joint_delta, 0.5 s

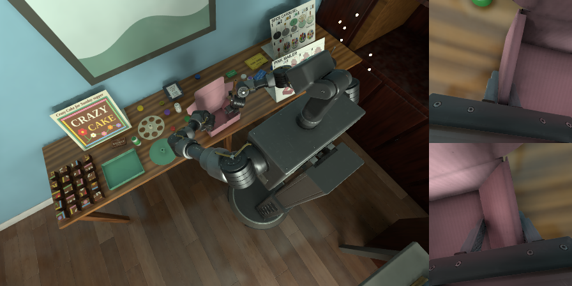R joints 56 13 -88 76 -56 -49 137, 554 -80 34, 39 0 -92, -1 -100 -1, 56. L joints 57 20 -92 79 -52 -45 133, 554 138 21, 38 0 -93, -2 -100 -1, 9. Torso joints 882. Base. Camera -62 404 1219, 36 -19 -91, -58 -81 -6

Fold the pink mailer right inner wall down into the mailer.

R500499499494499500498499 L493499487489530494482498 B500500500
